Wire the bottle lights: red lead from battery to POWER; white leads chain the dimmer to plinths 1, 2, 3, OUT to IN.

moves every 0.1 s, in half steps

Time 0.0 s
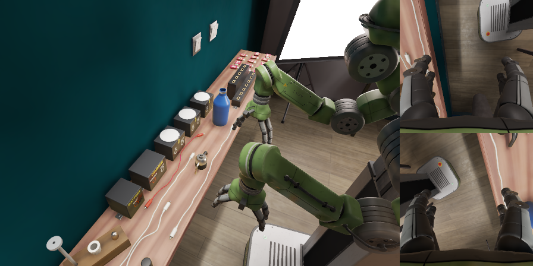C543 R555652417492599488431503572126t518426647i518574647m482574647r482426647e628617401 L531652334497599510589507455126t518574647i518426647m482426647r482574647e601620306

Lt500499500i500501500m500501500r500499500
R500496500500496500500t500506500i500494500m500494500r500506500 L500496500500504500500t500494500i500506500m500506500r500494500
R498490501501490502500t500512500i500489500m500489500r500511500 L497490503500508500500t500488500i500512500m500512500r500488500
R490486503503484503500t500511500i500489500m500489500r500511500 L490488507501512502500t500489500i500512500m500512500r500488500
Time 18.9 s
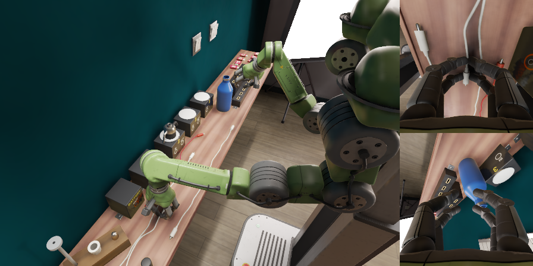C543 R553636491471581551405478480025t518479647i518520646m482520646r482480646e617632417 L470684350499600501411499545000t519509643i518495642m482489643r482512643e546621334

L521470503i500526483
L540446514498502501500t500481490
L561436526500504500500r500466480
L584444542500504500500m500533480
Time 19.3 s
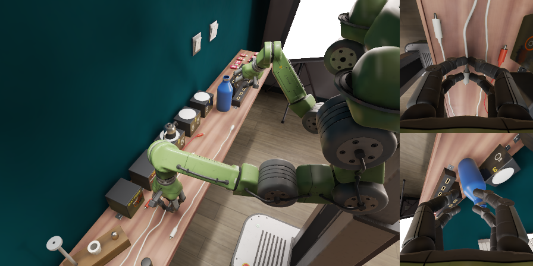C543 R552636490471581551404478480025t518479647i518520646m482520646r482480646e617632417 L478675353499600500411499546000t519508643i518495642m482489644r482512644e553618334

L596460558499506498500i500527483
L595474574499506498500
L588484587t500481489r500465479
L580492593501502497500i500527482m500534480
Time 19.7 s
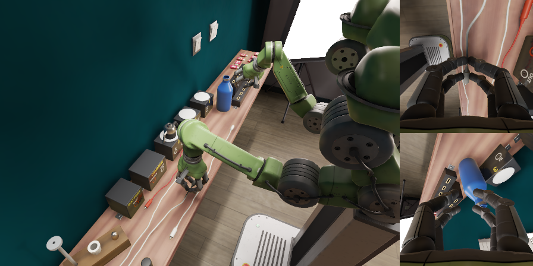C543 R553636491471581551405478480025t518479647i518520646m482520646r482480646e617632417 L498668369498600499413499549000t519508643i518495643m482489644r482512645e565617333

L575496597501502497500
L569500604t500480489m500534479
L566502606
L563502610i500528482
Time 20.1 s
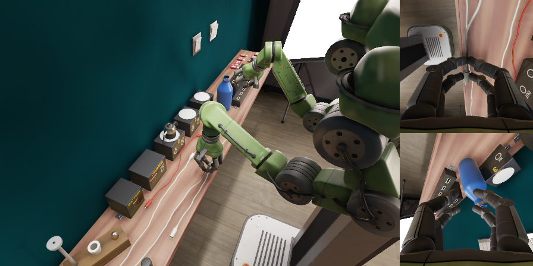C543 R553636491471581551404478480025t518479647i518520646m482520646r482480646e617632417 L512668390499600499413500550000t519508643i518495643m482489645r482512645e566619337

L558504612m500535479
L551510613
L545512614502498499500m500535478
L538514617502496499500r500464478
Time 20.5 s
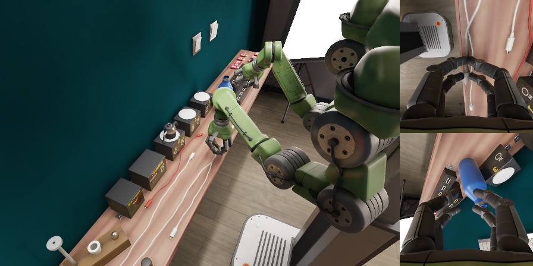C543 R553636491471581551404478480025t518479647i518520646m482520646r482480646e617632417 L523670415499600498413500550000t519508644i518495643m482490645r482512645e561620350

L529518617504496498500t500479488i500528481
L517522609504496500500
L507526599504494500500
L501528581
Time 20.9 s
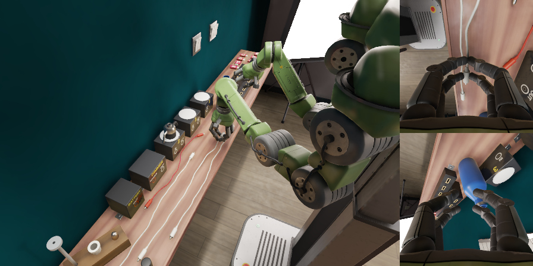C543 R553636491471581551405478480025t518479647i518520646m482520646r482480646e617632417 L527675438500600499412500547000t519508644i518495643m482489645r482512645e557620368

L497530563503496501500
L496532542
L496530524
L498518510
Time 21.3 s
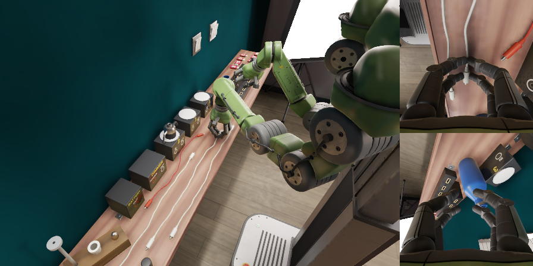C543 R553636491471581551405478480025t518479647i518520646m482520646r482480646e617632417 L526683449500600499411500545000t519508644i518495643m482489645r482512645e555619377

L499504503
hold
hold
hold
hold
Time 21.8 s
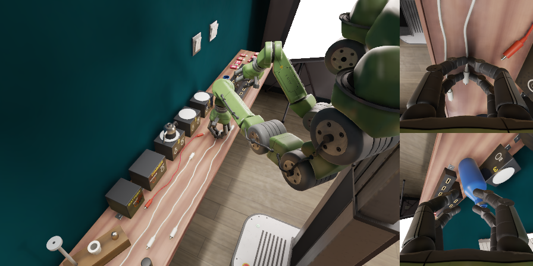C543 R553636491471581551405478480025t518479647i518520646m482520646r482480646e617632417 L526683449499600500411500545000t519508644i518495643m482489645r482512645e555619377

Lt500482490i500525484m500532481r500467481
Lt500493497i500510495m500517492r500482492
Lt500507502i500492502m500498500r500501500
Lt500512502i500485503m500490501r500508501
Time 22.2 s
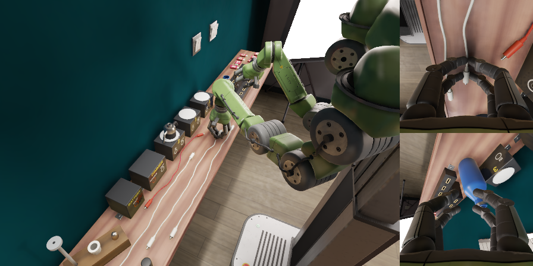C543 R553636491471581551405478480025t518479647i518520646m482520646r482480646e617632417 L526683449499600500411500545002t518511645i518493644m482487645r482513646e555619377

R501498497 Lt500514502i500482503m500490501r500510501
Lt500508501i500488502m500490501r500509501
L501500497t500502501i500495501m500494501r500507501
Li500500501m500496501
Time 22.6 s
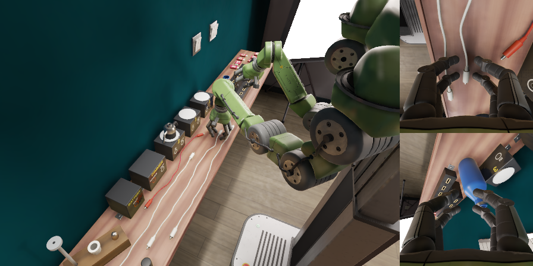C543 R553636491471581551405478480025t518479647i518520646m482520646r482480646e617632417 L526683449499600500411500545026t518521647i518479646m482479646r482522646e555619377

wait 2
Lr500500501
Lm500499501r500498500
hold
L500500496500494500500m500500501r500498500
L501494493501486502500
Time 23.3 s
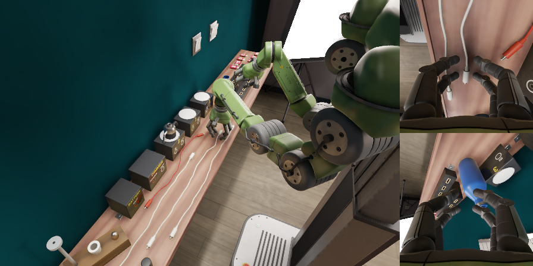C543 R553636491471581551405478480025t518479647i518520646m482520646r482480646e617632417 L526683449499600500409500542025t518521647i518480647m482478647r482521647e554619378

L499486485501476506500
L498476477500466509500m500501500
L495472467501456511500m500502499
L490472456503450512500
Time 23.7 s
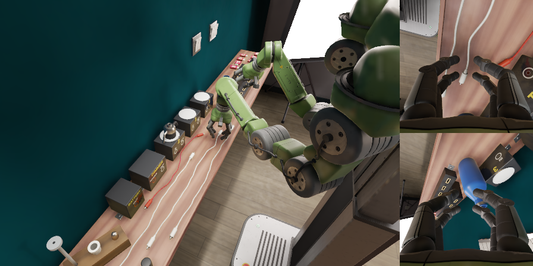C543 R553636491471581551405478480025t518479647i518520646m482520646r482480646e617632417 L525678444493600500401493516025t518521647i518480647m482479647r482521647e557621373

L484474448503448512500
L481474442505446511500
R495500489496504500500 L478474440506446513500
R484504476489508501500 L475476434506446513500
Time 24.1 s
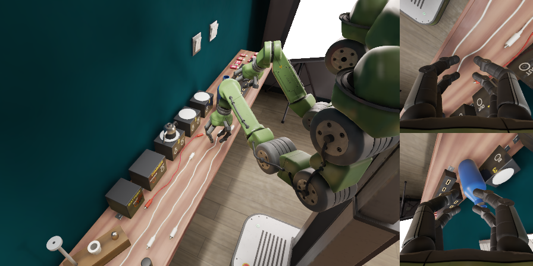C543 R552637489472582550404478482025t518479647i518520646m482520646r482480646e616631417 L520672432484599500404484475025t518521647i518480647m482479647r482521647e559625363

R470512459484512499500 L474476431508448512500
R455524437479514499500 L470478428508448512500
R440530420479516499500 L467480427510446513500
R433534410479516499500 L467480427510448513500
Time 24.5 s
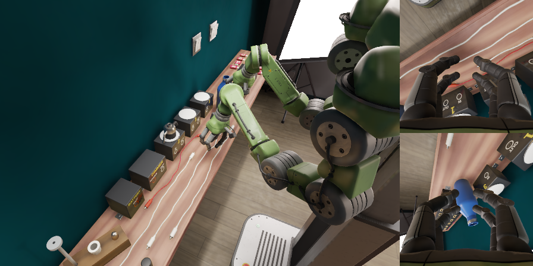C543 R541642475478589540403477496025t518479647i518520646m482520646r482480646e612630420 L513668416475597500423480439025t518521647i518480647m482479647r482521647e562628352

R431536406479514497500 L467480425512448512500
R430538405480514496500 L467480425512448512500
R430538405481514498500 L464480424515448513500
R430536405481514498500 L464480424515448513500
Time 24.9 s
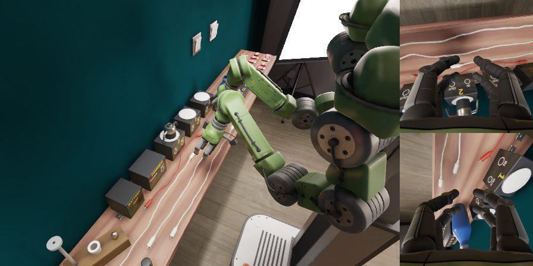C543 R526651455484594530402480510025t518479647i518520646m482520646r482480646e603629421 L505663400467594499454483413025t518521647i518480647m482479647r482521647e565632342

R429534406481514498500 L463480427517450512500e517506461
R429532406483514497500 L463480427518450514500
R429532406483514497500 L464480429519450513500
R429532406480514496500 L462480429521452512500
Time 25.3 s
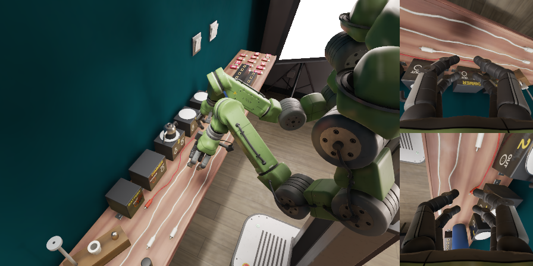C543 R510659434491598520404486524025t518479647i518520646m482520646r482480646e588629419 L497659385459591499491495401025t518521647i518480647m482479647r482521647e569634334

R430534409480516496500 L461480432521452512500
R434536416480516496500 L463480436522452514500
R443540427482516495500 L466480438522452514500
R455544442482514495500 L467480440524452513500
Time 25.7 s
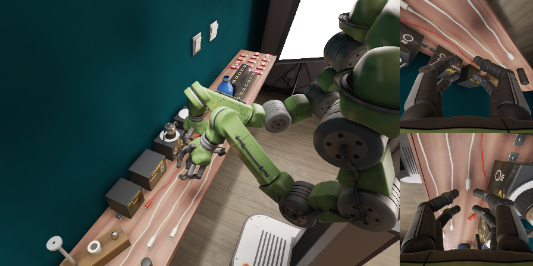C543 R496667416498600508407495537025t518479647i518520646m482520646r482480646e573628415 L488654370451587499527514405025t518521647i518480647m482479647r482521647e572637330

R468542460485512496500 L467480445527454514500
R481540478488510497500 L469482448527456514500
R491530491491506500500 L472484456526456512500
L476486463526458512500
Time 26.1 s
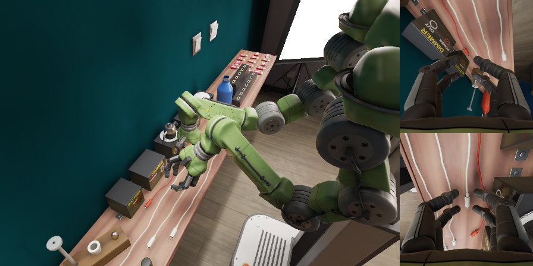C543 R492675411501600501410501543025t518479647i518520646m482520646r482480646e567630414 L481651360443582498554535423025t518521647i518480647m482479647r482521647e573640329

R501500502 L483488473526464512500
L489490481522470509500
L492494488517476507500
L495496494512482507500
